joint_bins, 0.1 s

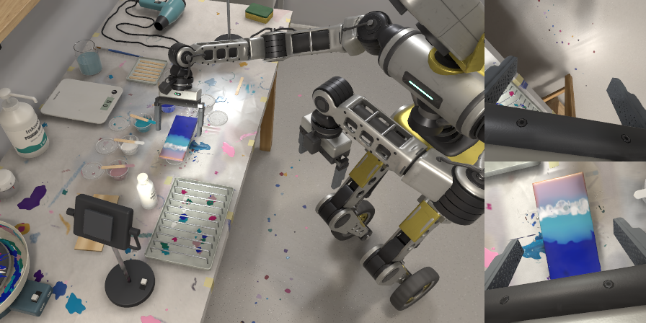R joints 52 49 -28 62 -104 84 -50, 573 -400 68, 34 37 -86, 74 -67 1, 110. L joints 106 15 -85 93 -74 98 -101, 403 6 219, 0 0 -100, 0 100 0, 110. Torso joints 308. Camera 891 475 1029, -33 -54 -77, -85 52 -1

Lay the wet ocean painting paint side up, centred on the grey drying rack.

128 128 128 128 128 128 128 255 128 128 128 128 128 128 128 255 128
